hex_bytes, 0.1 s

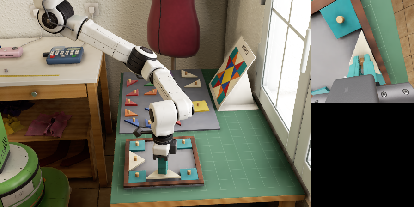R 3 865 1027, 0 100 0, -19 0 -98, 11. Base. Camera 1652, -1 51 86, 100 3 0

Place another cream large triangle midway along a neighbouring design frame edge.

8007FE838800800800FEA800800800
